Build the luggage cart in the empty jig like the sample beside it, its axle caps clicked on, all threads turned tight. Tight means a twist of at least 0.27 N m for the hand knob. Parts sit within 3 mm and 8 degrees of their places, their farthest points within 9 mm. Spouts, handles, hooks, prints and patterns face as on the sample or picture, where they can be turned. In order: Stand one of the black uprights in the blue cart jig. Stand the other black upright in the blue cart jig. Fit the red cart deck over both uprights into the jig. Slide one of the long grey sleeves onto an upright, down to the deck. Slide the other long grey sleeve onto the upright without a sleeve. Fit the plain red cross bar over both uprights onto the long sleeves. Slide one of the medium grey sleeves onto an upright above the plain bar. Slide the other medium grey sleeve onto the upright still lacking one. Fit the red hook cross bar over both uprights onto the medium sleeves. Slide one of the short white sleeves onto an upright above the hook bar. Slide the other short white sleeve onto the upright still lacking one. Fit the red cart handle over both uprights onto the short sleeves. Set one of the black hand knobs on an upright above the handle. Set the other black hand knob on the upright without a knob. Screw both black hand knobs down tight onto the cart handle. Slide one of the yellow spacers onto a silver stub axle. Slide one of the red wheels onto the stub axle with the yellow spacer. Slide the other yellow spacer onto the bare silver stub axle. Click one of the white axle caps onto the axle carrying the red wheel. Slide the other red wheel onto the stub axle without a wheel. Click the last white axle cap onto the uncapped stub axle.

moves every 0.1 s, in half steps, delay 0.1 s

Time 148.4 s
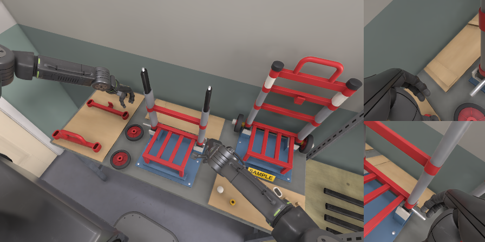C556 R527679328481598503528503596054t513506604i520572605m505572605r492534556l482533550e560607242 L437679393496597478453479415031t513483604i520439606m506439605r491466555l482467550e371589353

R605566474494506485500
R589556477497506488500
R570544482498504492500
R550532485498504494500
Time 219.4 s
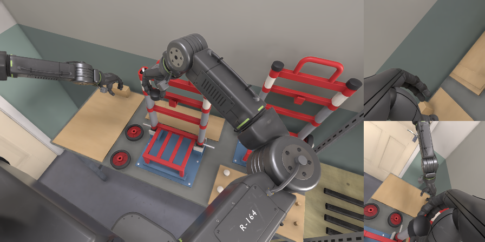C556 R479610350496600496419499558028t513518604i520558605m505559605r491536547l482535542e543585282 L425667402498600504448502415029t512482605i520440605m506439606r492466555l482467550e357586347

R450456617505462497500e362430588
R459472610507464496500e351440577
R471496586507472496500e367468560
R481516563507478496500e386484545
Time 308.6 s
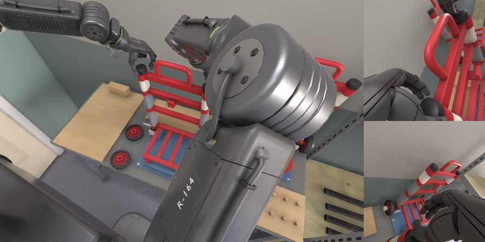C556 R524609357500600501595500532020t521535600i520568605m505568605r492534555l482534549e523538279 L468612376499600499418499443046t523493604i520435605m505434605r492465551l482466545e376553347

R482522488498354499500t476450497l501500501e616566428 L497500503504364501500t485493499i500499500r500502503l500500501
R488524485499354498500t478450497e599568435 L498500501504364501500t488490499r500501504l500500501e618458483
R496524478499354498500t482451497e585576445 L501500498505364503500t492488499r500500502e636450468
R504524476502358499500t486451498l500499501 L503500497505366503500t497486500r500499501l501501502e646448451
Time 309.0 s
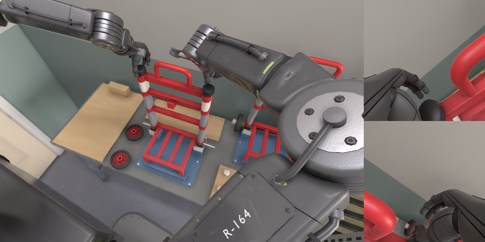C556 R521609358500600499544501590019t511536601i520568605m505568605r492534555l482533550e541546268 L467612377500600498477498403052t507498604i520433605m505433605r492467554l481467548e389545345

R511522479502362501500t490452499 L505500497505370503500t502486500e643460448
R514518482503380503500t496453500 L505502497505384503500t507485501l501500501e626478452
R510516485503406503500t502454501 L504504499505410503500t511484501e601490461
R505512488503438503500t509459502 L502502501505438503500t514484501e574494468
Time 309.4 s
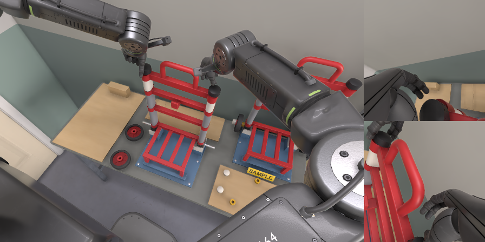C556 R521611356501600499464502593029t492527599i520568605m505568605r492534555l482533551e551562264 L467612376501600498552498415046t499491602i520433605m505433605r492466555l482467550e414538336

R499506488503466503500t520471503 L500498500502466501500t515489501
Rt521487501 Lt507501501
Rt515497499 Lt502508501
Rt511501499 Lt499509501
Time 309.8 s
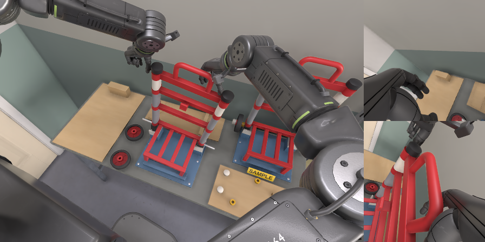C556 R522612355500600500445500584057t511499603i520568605m505568605r492534555l482532551e552566264 L468612377500600500568500427035t514481604i520433605m505433605r492466555l482467550e419537333

Rt505505500 Lt499508500
Rt499510502 Lt499507500
Rt496510502 Lt500506500
R499500498t495508502 Lt501505500
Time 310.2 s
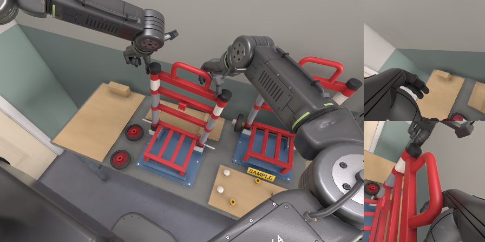C556 R522612355500600500445500584050t517505603i520568605m505568605r492534555l482532551e552566264 L468612377500600499568499427042t512488604i520433605m505433605r492466555l482467550e419537333

R501500498 Lt501505500
hold
Lt501504500
hold
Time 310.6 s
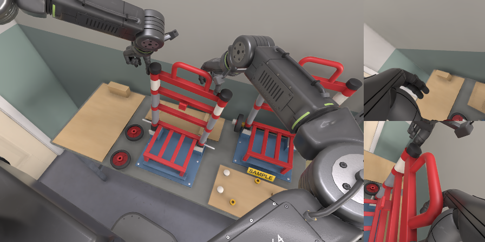C556 R522612355500600500445500584045t513510604i520568605m505568605r492534555l482532551e552566264 L468612377500600500568500427044t512490604i520433605m505433605r492466555l482467550e419537333

Rt499501500
Lt502503500
Rt499502500i500498500m500498500 Lt501499500i500502500m500502500
R499502498500502500500t500505500i500495500m500495500 Lt501495500i500505500m500505500
R499502498500504500500 L501500496500504500500i500505500
R499502498500506500500t500505500i500495500m500495500 L501500496500506500500t500495500i500505500m500505500
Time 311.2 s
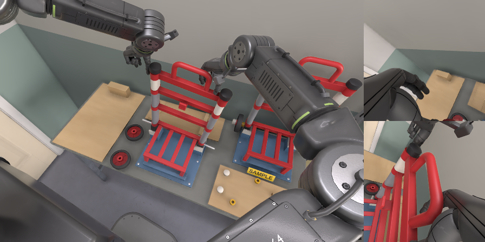C556 R522612355500600500445500584042t513512604i520566605m505566605r492534555l482532551e552566264 L468612377500600500568500427040t512487605i520435605m505435605r492466555l482467550e419537333

R498502499500508500500i500495500m500495500 L499500496500508500500t500496500i500505500m500505500
R498502499500508500500t500505500i500495500m500495500 L499500498500508500500t500496500i500506500m500505500
R498502499502510499500i500496500m500495500 L499500498501510502500t500496500i500506500m500505500
R499502498502522499500t500505500i500496500m500495500 L499500498501522502500t500496500i500506500m500505500
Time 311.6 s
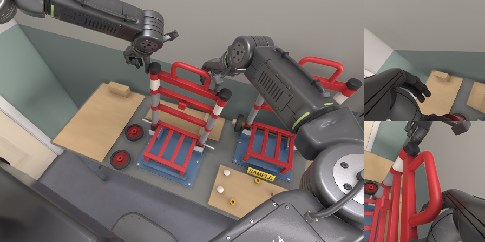C556 R522612355500600499449501586032t513514605i520559605m505559605r492534555l482532551e552565264 L468612377500600499565499424025t513480604i520442606m505442605r492466555l482467550e418536334

R499502498502538499500t499505500i500496500m500495500 L499498498502538499500t500496500i500506500m500505500
R499502498500564500500t499506500i500496500m500495500 L499498498502566499500t500497500i500506500m500505500
R499502498500588500500t499506500i500496500m500495500e472430497 L501498498502590499500t500497500i500506500m500505500e421498523
R499502498500600500500t499506500i500496500m500495500 L501498496500600500500t500497500i500506500m500505500e405512533
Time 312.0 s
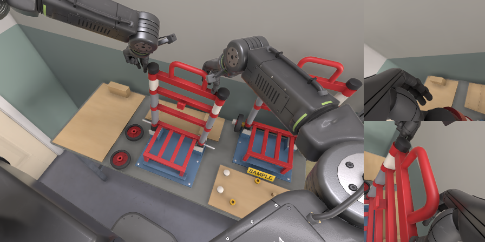C556 R522612355500600499465501594023t513518605i520555605m505553605r492534555l482532551e552562263 L468612377500600500551500414012t512473604i520449606m505447605r492466555l482467550e414535334

R499502498502598499500t500505500i500495500m500495500 L501500496500596500500t501497501i500506500m500505500e398532545
R499502498502570499500t500504500i500495500m500495500 L499500496500570500500t501497501i500506500m500505500
R501500498502540499500t500505500i500495500m500495500 L501498498t501497500m500505500
R503498497502516499500t500505500i501500500m500495500 Lt502495500m500505500
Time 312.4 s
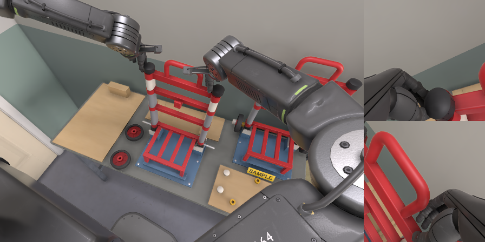C556 R522612356500600499518501598010t512526605i520549605m505547606r492534555l482532551e545549264 L467612377500600499499499400000t511468605i520456606m505454605r492466555l482467550e397539340

Rt500505500i500502500m500500499 Lt503492497i499505498m500503498
Rt500506500i500502500 Lt504482492i497510495m500507495r500500498l500500499
Rt500507500 Lt506472485i495515493m499511492l500500498
Rt500502499m500502499 Lt506472484i495515492m499513492
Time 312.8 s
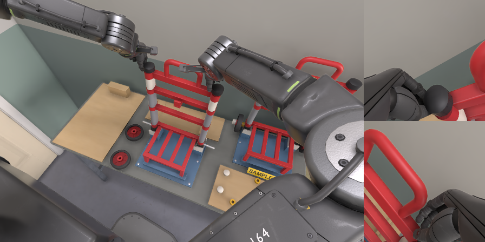C556 R522612355500600500522500598007t512530605i520550605m506548606r492534555l482532551e545549264 L468612377500600500495500400000t511462603i520459605m506457604r492466554l482467549e397539340

R499500498500498500500t501493499i500505500m500508500 L499500498500498500500t504482490i497508496m499507495
R499502498500496500500t501485498i500511500m500513500 L501500498500496500500t501506500i500493500m500491500r500500501l500500501
R499500498500494500500t501479498i500515500m500516500 L501498496500494500500t501526503i501476502m500482501r500500502
R499498496500492500500t500485500i500513500m500513500 L501498496500492500500t501531503i501478501m500479501
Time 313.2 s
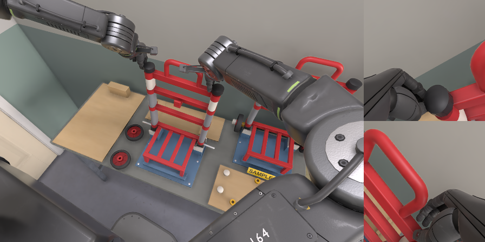C556 R522612356500600499521501598023t513521604i520557605m506557605r492534555l482532551e545549264 L468612377500600500496500400000t511461601i520457605m506452604r492466554l482467548e397539340

R501498496500484500500t500493500i500508500 L501498496500482500500t503531502i500480500m500484501l500500501
R501498496500472500500 L501498496500470500500t504522499l500500501
R501500498500450500500 L501500498500446500500t505514499
R499500498500428500500 L501500498500426500500t501499500e571500487
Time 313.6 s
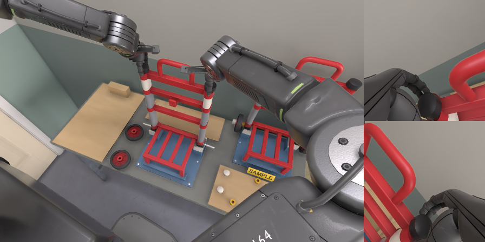C556 R522612355500600499511501599044t513511604i520567605m506567605r492534555l482532551e547552263 L468612377500600500506500400050t513495604i520433605m506433605r492466555l482467550e400539340

R499500498500414500500 L499500498501414502500t499493501e589494477
R499500498502410501500 L499498496501410502500t499491501e592496474
R499498496502420501500 L499496496501420502500e586496471
R497498497502436501500 L498498494502436501500e573496470
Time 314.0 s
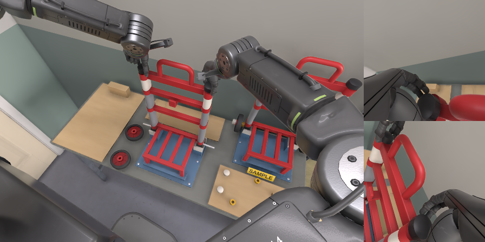C556 R522612355501600499472502596044t513511604i520567605m506567605r492534555l482532551e551559263 L468612377500600499544499410046t513492604i520432605m506433605r492466555l482467550e410538337

R495498497502458499500 L497498497502460499500
Le531498484
L496498499500492500500
R496500499500496500500
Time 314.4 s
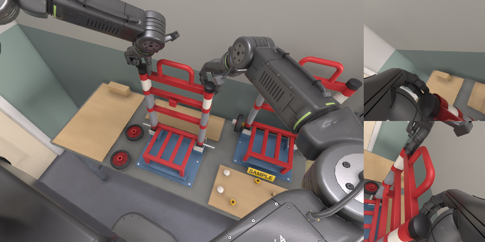C556 R522612355500600500446500584044t513511604i520567605m506567605r492534555l482532551e552565264 L468612377500600500568500427044t513489605i520432605m506433605r492466555l482467550e419537333

hold
hold
hold
R498498499500504500500t500505500i500495500m500496500 L497500497500504500500t499496500i500505500m500505500
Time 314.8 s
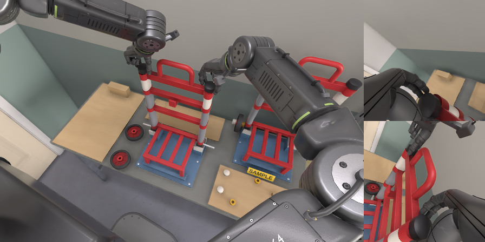C556 R522612355500600500445500583044t513511604i520567605m506567605r492534555l482532551e552566264 L468612377500600500569500428044t513489605i520432605m506433605r492466555l482467550e420537333

R497498497500506500500t500506500m500495500 L497500497500506500500
R497498497500508500500i500495500m500495500 L497498497500508500500t500496500i500505500m500505500
R497498497500508500500t500504500i500494500m500495500 L498498499500508500500t500496500i500505500m500505500
R498498499500508500500t500503500i500494500m500495500 L498498499500508500500t500496500i500505500m500501500
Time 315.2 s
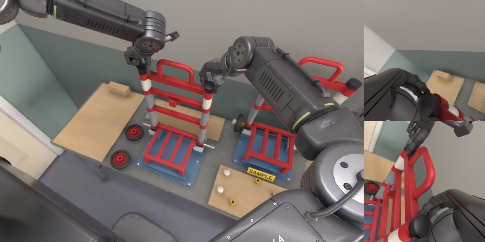C556 R522612355500600500447500585034t513516604i520562605m506563605r492534555l482532551e552565264 L468612376500600500567500425035t513485605i520437605m506437605r492466555l482467550e419536333

R498498499500510500500t500498500i500494500m499500500 L498498499500510500500t500496500i499500500
R498498499500522500500t501511498i499495498m499495498r500500499l500500499 L499498498500522500500t500499500i499501500m500501500
R499498498499540498500t502524494i498490497m499490496r500500498l501500498 L499498498500540500500t501488497i499507499m500508498r500500499l500500499
R499498498499568498500t503526493i498490497m500489496r500500497e483444492 L499500498499568498500t502476493i499514497m499514496r500500497l500500498e441496520
